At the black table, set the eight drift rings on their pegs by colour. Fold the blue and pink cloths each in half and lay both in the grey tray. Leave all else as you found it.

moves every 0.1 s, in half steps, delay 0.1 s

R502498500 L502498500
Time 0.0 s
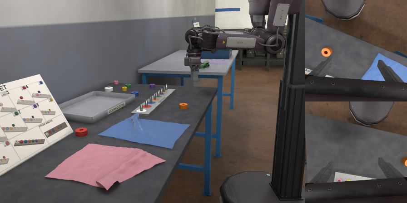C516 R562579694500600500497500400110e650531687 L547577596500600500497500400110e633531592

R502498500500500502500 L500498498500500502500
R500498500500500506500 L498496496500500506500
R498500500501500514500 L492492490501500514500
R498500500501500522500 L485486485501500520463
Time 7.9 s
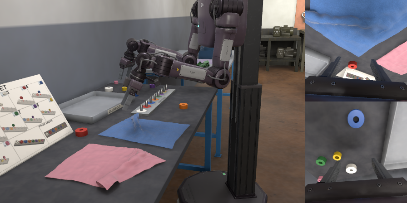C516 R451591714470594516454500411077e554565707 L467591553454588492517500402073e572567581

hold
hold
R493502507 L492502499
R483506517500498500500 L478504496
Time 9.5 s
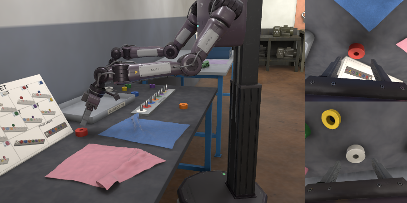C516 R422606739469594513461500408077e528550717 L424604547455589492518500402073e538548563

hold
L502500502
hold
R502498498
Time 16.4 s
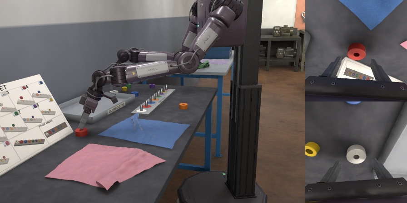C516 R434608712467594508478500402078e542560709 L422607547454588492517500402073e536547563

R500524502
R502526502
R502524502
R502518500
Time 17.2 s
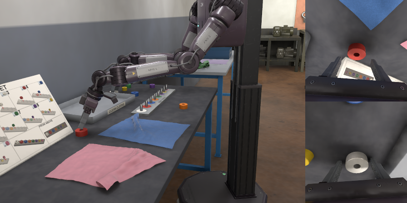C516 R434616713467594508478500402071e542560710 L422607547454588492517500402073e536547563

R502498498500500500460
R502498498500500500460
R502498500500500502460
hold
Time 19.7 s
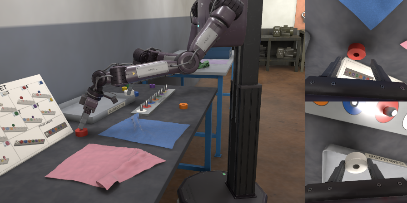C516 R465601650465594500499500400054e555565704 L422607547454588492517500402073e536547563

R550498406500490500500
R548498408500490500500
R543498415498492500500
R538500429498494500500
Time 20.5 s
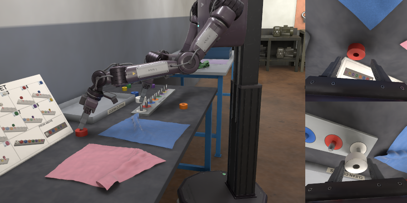C516 R482601616466594497510501401054e546563696 L422607547454588492517500402073e536547563

hold
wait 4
R502498504
hold
hold
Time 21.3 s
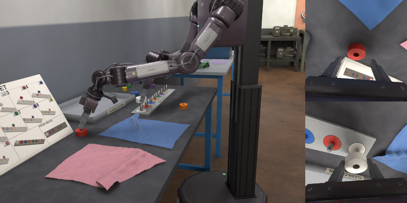C516 R482601616466594497510500401054e546563695 L422607547454588492517500402073e536547563

hold
R500502500
R500506498 L502498502500500500494
R500512498 L502502502
R502518498 L502506502500498500500
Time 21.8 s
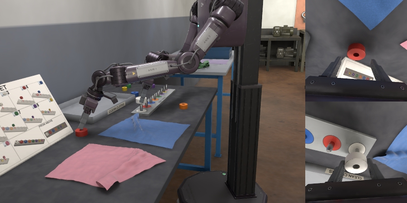C516 R482602616466594497510500401054e546563695 L422607547454588492517500402073e535547563

R502526500 L502516502500494500500
R502532502 L500524502500492502500
R502532504 L498526502500492502500
R502528502 L498524502498494500500
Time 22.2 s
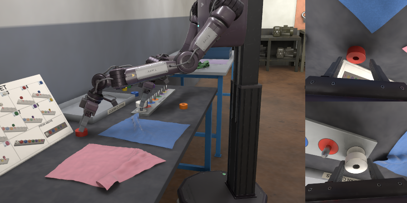C516 R482608615465594497510500401054e546563696 L421611547454588491521500402067e535546564

R502518502 L500516502498496500500
R502510502 L504510500500496500500
L504502500
hold
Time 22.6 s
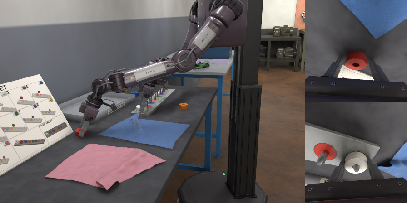C516 R482613615466594497510500401054e546563696 L421616547455588488525500403067e533545565

hold
R502498504500500500515 L502496502500500500460
L502496502500500500460
L504496504500500502460
hold
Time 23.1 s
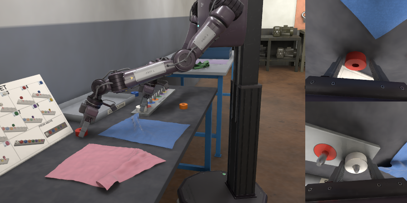C516 R482613615466594497510500401054e546563696 L420616546455588488525500403067e532545565

L504498502500500500460
L502498500500500500490
R502494500 L504492502500500500490
R502482500 L506482504500500500490
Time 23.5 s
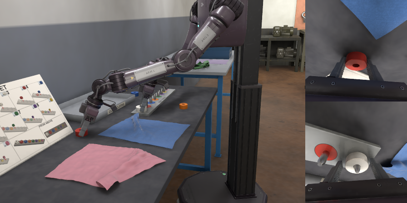C516 R482613615466594497510500401069e546563696 L420616547454588489525501403050e533545565

R502466504 L507464507
R501450510 L513446513
R498446526 L520438526498502500500
R494454548500502500500 L533444539498504500500
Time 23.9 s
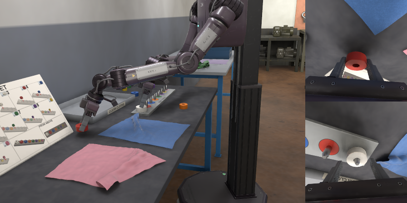C516 R482608615466594497510500401069e546563696 L421611547454588489525501403050e536548565

R490470569500504500500 L543460556500504500500
R487486585500506500500 L552480569500504500500
R486498595500506500500 L558492577500504500500
R486502599500506500500 L561498580500504500500
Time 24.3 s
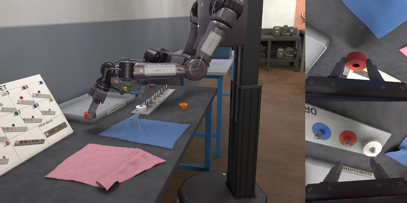C516 R479599630466594498507500400069e552565702 L431601559454588489522500403050e546556567

R486500599500506500500 L562500578500506500500
R486500599500506500500 L562500578
R486502599500506500500 L561500580500504500500
R484502599500506500500 L561500580500506500500
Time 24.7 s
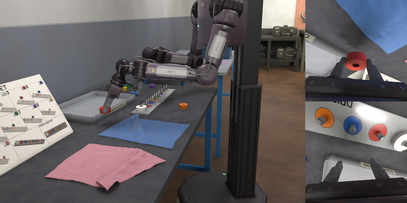C516 R476599652466594499503500400069e563566709 L444601577453588491519500402050e559562570

R484500597502506502500 L562500578500506498500
R486500597502506502500 L560500577500506498500
R484500597500506500500 L560500577502504500500
R484502597500506500500 L562500578502504500500
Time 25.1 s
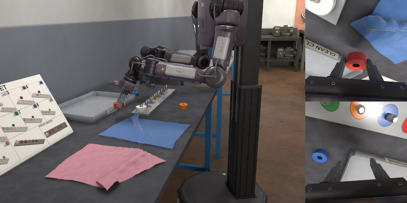C516 R472600674465594500499500400069e573567707 L458601594454588493515500401050e568564569

R486506593502506500500 L562500578500506500500
R489512585502506500500 L562500578
R490520569 L562500578500504500500
R492526551500504500500e488500503 L560500577500506500500
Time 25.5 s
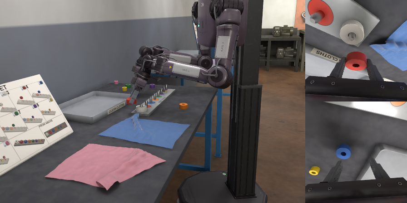C516 R468602695466594502495500400069e575567700 L471601612453588494512500401050e571563563

R495526534 L558500573500506500500
R498520520 L553500565
R499512508 L542498550500504500500
L527498532
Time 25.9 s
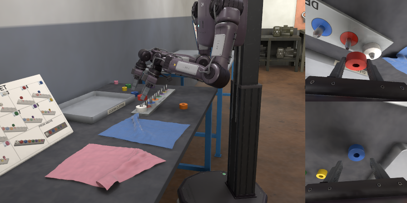C516 R467607703466594502493500400069e574567701 L484601628453588496508500400050e565561559

L515500517
hold
hold
hold
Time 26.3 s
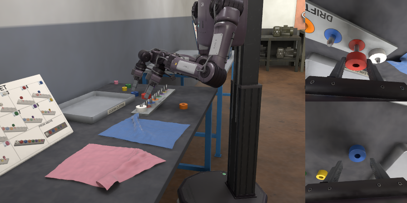C516 R467608704466594502493500400069e574567701 L487601633453588496507500400050e562560559

hold
hold
R502498498
R502498496
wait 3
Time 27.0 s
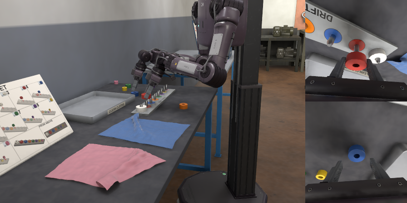C516 R467608703466594502493500400069e574567701 L487601633453588496507500400050e563560559

L502500500
L502504500
R504502498 L502512500
R504508498500502500494 L504522498
R504516498 L504528498
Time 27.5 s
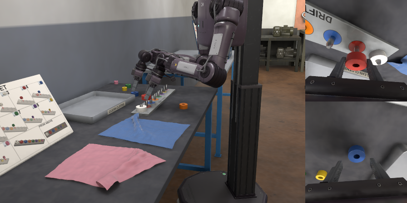C516 R467609703466594502493500400069e574567701 L487604633453588496507500400050e562560559

R504524496 L502532500502500500500
R504530496 L502532500
R504528498 L502526498
R504520500 L502516500
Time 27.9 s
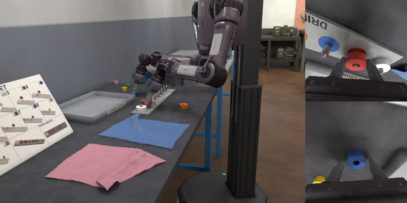C516 R467614703466594503492500400063e575567704 L487611633453588497507500400050e563560559

R502510498 L502510500
hold
R502500500
R502498500500500502460 L502498498500500500515
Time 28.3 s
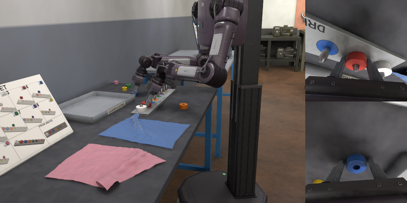C516 R467617703466594502492500400063e576567706 L487613633453588497507500400050e563560559

R502498500500500500460
R502498500500500500460
R500498498500500500460
R502498498500500500490
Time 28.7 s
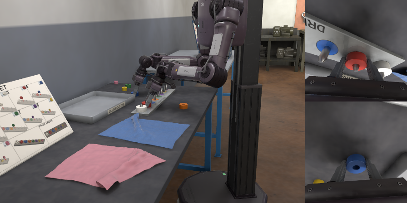C516 R467617703466594502492500400047e576567706 L487613633453588497507500400053e563560559

R502498498500500500490
R502496500500500500490
R502488498 L502490500
R503474494 L502476500
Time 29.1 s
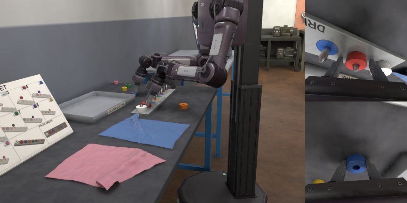C516 R467617703466594502492500400047e576567706 L487613633453588497507500400065e563560559

R507454487 L502456498
R514440477502498500500 L504442496
R524442460 L505438486500504498500
R531454440500498500500 L504442474498508496500
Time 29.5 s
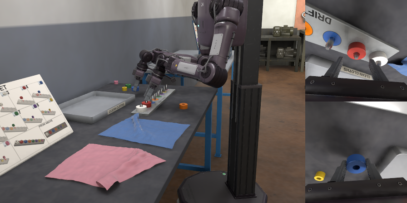C516 R469606699466594503493500400047e576567703 L488602633453588497506500400065e563560559

R539472423500496500500 L506458456499514494500
R544490411500496500500 L507476440499522492500
R546498408500496500500 L508494424499526492500
R548500406498496500500 L509502418499526490500
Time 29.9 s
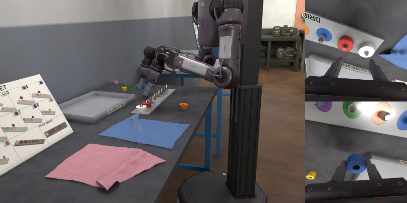C516 R477601684466594502495501400047e580566708 L488595624457590502495500400065e577564563

R548500404498496500500 L509504420497524490500
R546502406498496500500 L508504430497522492500
R541502415498496500500 L504502452499514494500
R536500427500496500500 L502500472500508498500
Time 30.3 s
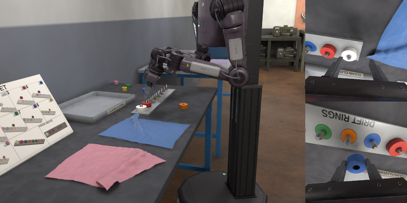C516 R487602663466594501498500400047e574564719 L490595607465593509476500403065e595566584

R527500448500496500500 L501500486498504500500
R517498469
R511498485
hold
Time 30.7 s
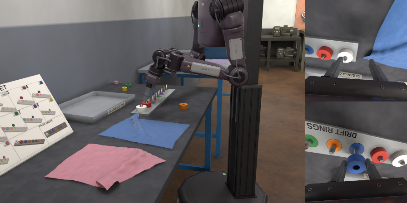C516 R493602651466594500500500400047e567563721 L491596603467594509472500404065e596566589

hold
L502498500
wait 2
R502502498
R502506498
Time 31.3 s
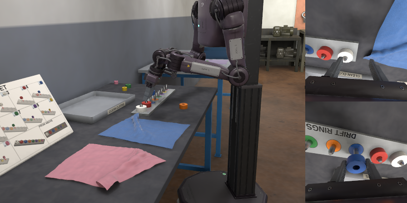C516 R493602650466594500500500400047e567563721 L491596603467594509472500404065e596566589

R500512500
R500520500
R502528500
R502532500
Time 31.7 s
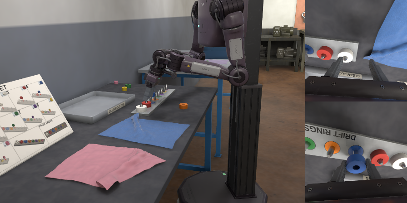C516 R493605650466594500500500400047e566563722 L491596603467594509472500404065e596566589

R502530500
R502526500
R502518500
R502510500500500500514
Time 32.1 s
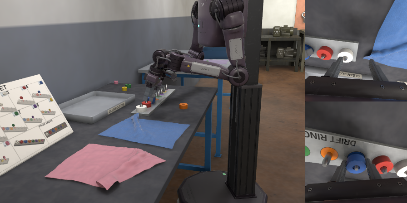C516 R493611650466594500500500400047e565562723 L491596603467594509472500404065e596566589

R502504500
hold
hold
R502500500
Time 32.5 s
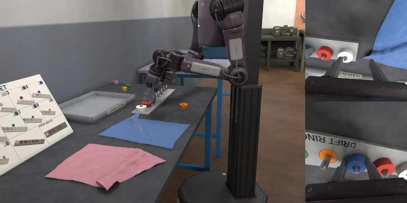C516 R493614650466594500500500400053e565562724 L491596603467594509472500404065e596566589

hold
R502496500
R502488500 L510500505
R502476500 L521500512500498500500
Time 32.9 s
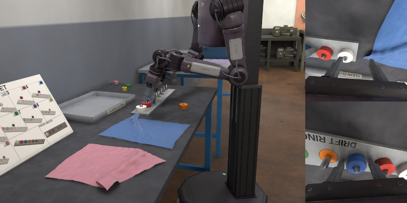C516 R493613650466594500500500400061e565562724 L491596603467594509472500404065e596566589

R502456504 L538502521500494500500
R497442512 L555504533500492500500
R489444531500504502500 L569506540500490500500
R481458553500508500500 L576506547502490500500
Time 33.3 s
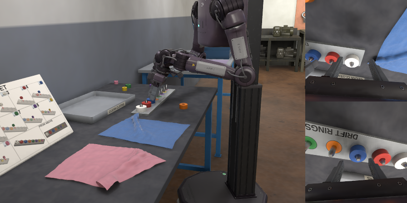C516 R492603652466594500500500400061e568563722 L500597609466594507477499403065e601565579

R474478574500510500500 L578506549502490500500
R468492590500510500500 L578506551500490500500
R464498595500510500500 L580508551500490500500e420468397
R462500595502512500500 L578510549502488500500e408470428
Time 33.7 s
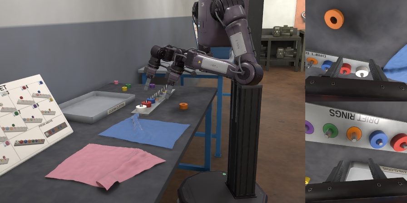C516 R486599670466594502492499400061e578564718 L518598620466594505485499401065e597558552

R464500597502512502500 L570516546502490500500e405476458
R465500599500512502500 L563522539500492498500e413484483
R466500597500512500500 L549528532500494498500e432492500
R464500595502512500500 L536530525e451496506
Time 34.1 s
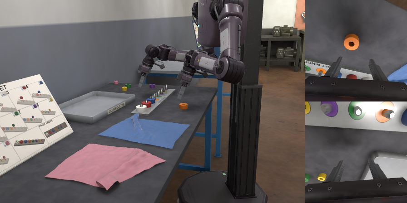C516 R478599692467594505483499401061e583566708 L533603628466594502493500400065e575552540

R464500597502512502500 L521526514502498500500e471498506
R464498597500512502500 L511518507e488500505
R466498595500512500500
R466498595502512500500
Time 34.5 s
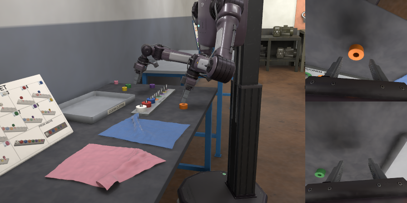C516 R470600714467594508474499403061e577567700 L537608631466594502495500400065e566551541

R464498597502512500500
R464498597502512500500
R466500597502512502500
R466500595500512502500
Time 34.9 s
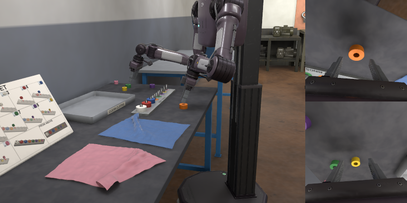C516 R461600735468594512466500406061e564567701 L537608631466594502495500400065e567551541

R468506588500512500500
R473514578502510500500
R481522561502508500500
R486526543500508500500
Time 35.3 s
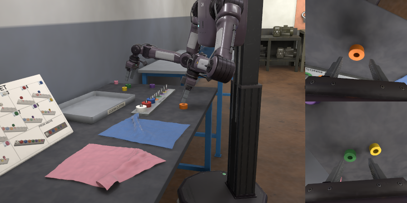C516 R454603754469594514458500409061e553564708 L537608631466594502494500400065e567551541

R492524523e492492525
R497514510502502502500
R502508502
hold
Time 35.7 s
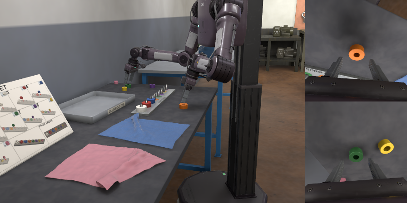C516 R452608759469594515455500410061e550563713 L537608631466594502494500400065e567551541

hold
L502500498
hold
hold
L504500498
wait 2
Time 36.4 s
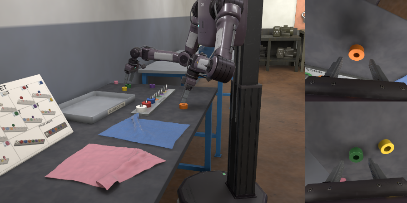C516 R452608759469594515455500410061e551563713 L537608631466594502495500400065e566551541

hold
L502504498500500500494
L502510498
L502518498
L502524498
